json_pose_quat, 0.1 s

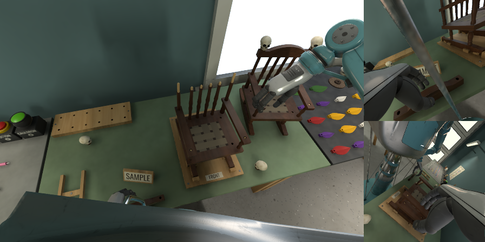R 462 -220 1047, 0 2 -100, -34 94 2, 41, tips 15 18 124, 24 75 125, 6 75 125. L 164 185 807, 14 -31 -94, -91 -41 0, 32, tips 15 -23 124, 24 -70 125, 6 -70 125. Base. Camera 106 8 1460, 55 6 -84, 11 -99 0
{"right": {"position": [0.462, -0.220, 1.047], "rotation": [0.003, -0.175, 0.985, 0.010], "gripper": 0.041, "thumb": [0.015, 0.018, 0.124], "index": [0.024, 0.075, 0.125], "middle": [0.006, 0.075, 0.125]}, "left": {"position": [0.164, 0.185, 0.807], "rotation": [0.095, 0.826, -0.536, 0.144], "gripper": 0.032, "thumb": [0.015, -0.023, 0.124], "index": [0.024, -0.070, 0.125], "middle": [0.006, -0.070, 0.125]}, "base": [0.000, 0.000, 0.000]}

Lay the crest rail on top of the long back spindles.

{"left": {"position": [0.164, 0.185, 0.795], "rotation": [0.095, 0.827, -0.536, 0.144], "index": [0.024, -0.071, 0.125]}}
